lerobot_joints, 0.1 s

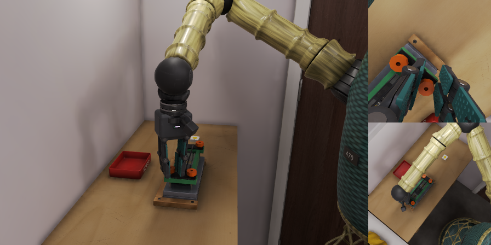R joints 125 33 56 119 -70 -66 -33, 620 -63 987, 2 0 -100, 96 28 2, 25. Torso joints 608. Camera 631 663 1364, -5 -94 -34, -100 5 1
{"j1.pos": 125.3, "j2.pos": 32.7, "j3.pos": 56.1, "j4.pos": 119.0, "j5.pos": -69.8, "j6.pos": -65.6, "j7.pos": -32.9, "grip.pos": 22, "t1.pos": 608.3}

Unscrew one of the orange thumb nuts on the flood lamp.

{"j1.pos": 127.2, "j2.pos": 31.0, "j3.pos": 53.4, "j4.pos": 117.9, "j5.pos": -67.7, "j6.pos": -63.4, "j7.pos": -10.7, "grip.pos": 35, "t1.pos": 608.0}
